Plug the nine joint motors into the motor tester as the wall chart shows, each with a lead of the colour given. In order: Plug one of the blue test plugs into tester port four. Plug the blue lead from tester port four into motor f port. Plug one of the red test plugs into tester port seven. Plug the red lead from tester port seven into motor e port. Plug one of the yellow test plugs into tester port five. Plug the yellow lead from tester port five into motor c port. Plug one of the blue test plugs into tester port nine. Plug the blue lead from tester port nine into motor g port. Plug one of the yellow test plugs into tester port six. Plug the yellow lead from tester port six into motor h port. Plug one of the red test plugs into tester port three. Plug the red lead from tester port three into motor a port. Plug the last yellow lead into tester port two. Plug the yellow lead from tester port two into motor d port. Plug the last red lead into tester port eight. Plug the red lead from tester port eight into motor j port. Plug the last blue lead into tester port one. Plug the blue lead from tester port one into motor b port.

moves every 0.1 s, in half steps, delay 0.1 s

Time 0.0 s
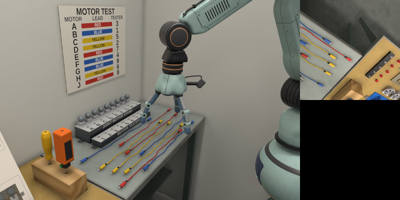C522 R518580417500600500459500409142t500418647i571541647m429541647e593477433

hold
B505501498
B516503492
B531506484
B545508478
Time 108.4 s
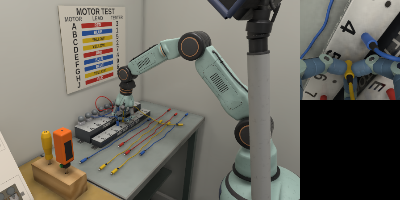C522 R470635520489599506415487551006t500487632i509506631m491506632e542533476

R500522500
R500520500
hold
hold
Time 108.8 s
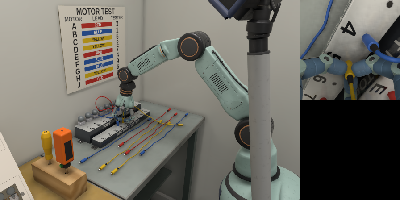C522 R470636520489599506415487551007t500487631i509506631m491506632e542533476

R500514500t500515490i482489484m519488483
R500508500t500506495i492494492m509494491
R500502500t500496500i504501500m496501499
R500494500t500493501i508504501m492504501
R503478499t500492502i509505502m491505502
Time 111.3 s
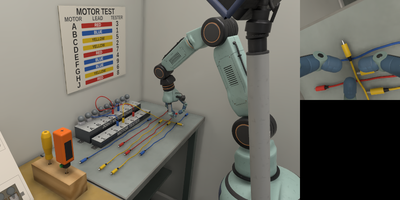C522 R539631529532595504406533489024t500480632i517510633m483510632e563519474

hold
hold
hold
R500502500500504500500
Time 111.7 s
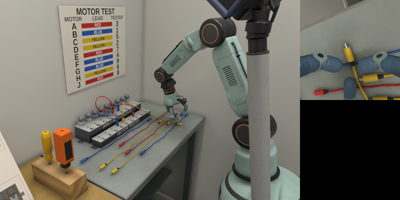C522 R540633530534594505407534487024t500480632i517510633m483510632e562520474

R501502503500508500500
R500500504500514500500
R500500504500522500500
R499500506500528500500
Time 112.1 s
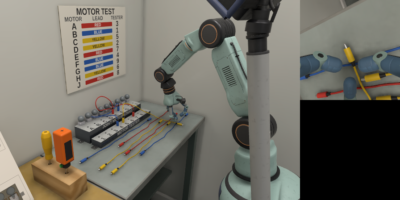C522 R540633530534594502406534495024t500480632i517510633m483510632e562520475

R501500507498532499500
R500500509500534500500
R500500509500536500500
R501500507500536500500
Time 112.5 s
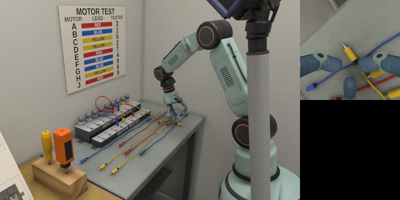C522 R540633532534594493408534521024t500480632i517510633m483510632e560523480

R503500508500534500500
R501500507500532500500
R501500507500528500500
R500500504498518499500
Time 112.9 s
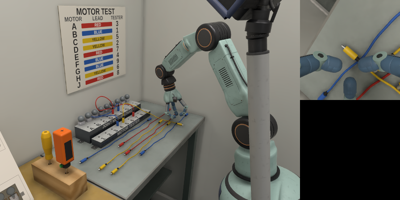C522 R540633533531594486415534540024t500480632i517510633m483510632e560524482

R501500503500510500500
R501500503500506500500
R500500500500504500500
R500500500
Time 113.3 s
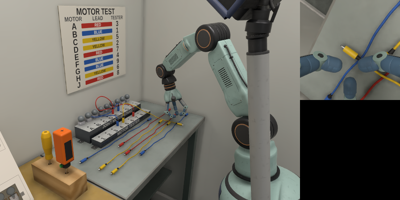C522 R540633534530594483419535547024t500480632i517510633m483510632e560525484

R500500500500502500500
hold
hold
R501500498502504501500
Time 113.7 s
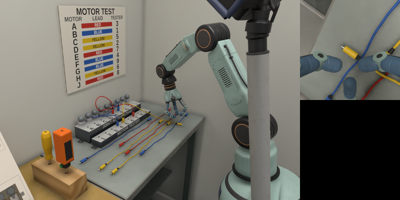C522 R540633534530594482419535548024t500480632i517510633m483510632e560525484

R501502498502508501500
R504502497504512502500
R504504497506516501500
R505504494509526500500
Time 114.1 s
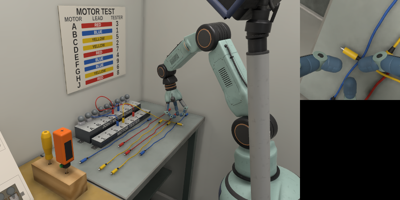C522 R541634533528594482423533554024t500480632i517510633m483510632e561525484

R507506490509534500500
R507506490511536501500
R507506490512536499500
R506506492512536499500
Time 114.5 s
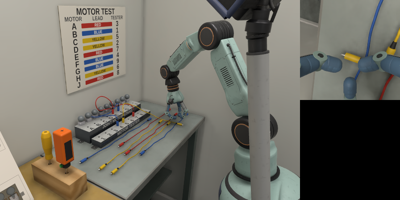C522 R542635531523596484441527576024t500480632i517510633m483510632e563523481

R506506492511536496500
R507506490511536496500
R507508490511536496500
R506506492512536494500
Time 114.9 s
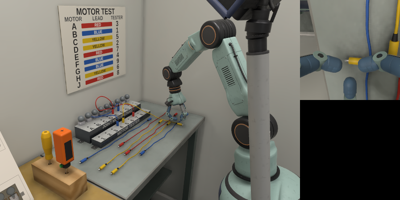C522 R544637529521597485466521591024t500480632i517510633m483510632e564521480

R506506492510534494500
R506508492508534493500
R506508492508534493500
R505512494507528495500
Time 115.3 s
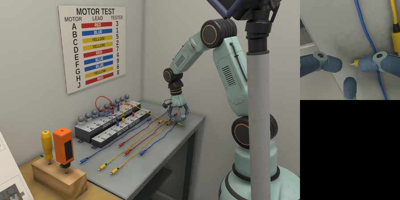C522 R545638527523596486492516598024t500480632i517510633m483510632e564521479

R503516495504520495500
R502522496
R498524495500502500500
R493516486
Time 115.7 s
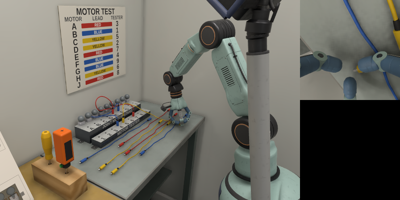C522 R546642526524596486501514599024t500480632i517510633m483510632e563522480

R486506478
R483500474
R487496476
R494478490499496502500
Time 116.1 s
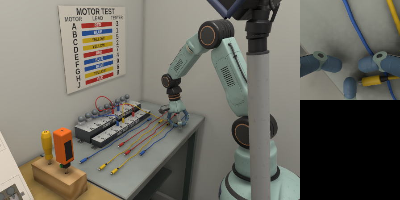C522 R543643522523596486501514599024t500480632i517510633m483510632e562522479

R498462504498490504500
R501466512496480505500
R499480515493470505500
R497490516490464506500
